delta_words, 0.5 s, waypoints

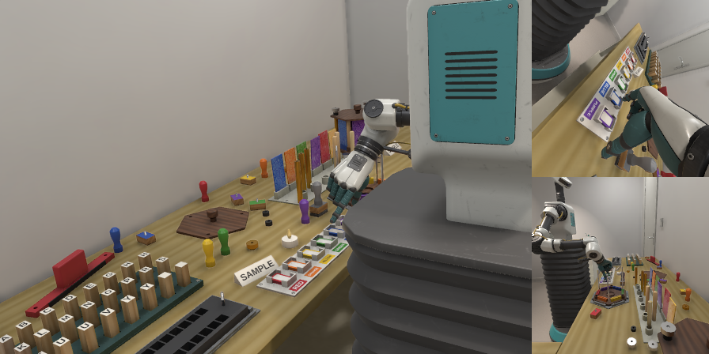R 139 503 1206, -31 93 21, -56 0 -83, 71, tips 16 -11 123, 15 106 124, 6 44 74, -10 40 66, -21 39 60. Base. Camera 546, -3 32 95, 99 10 0

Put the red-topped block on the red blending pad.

R left 6 up 50 away 27 tipnear 1 cw 6 tipright 1 close 23t499517501i500485502m500500500r500500500l500500499 B500500500
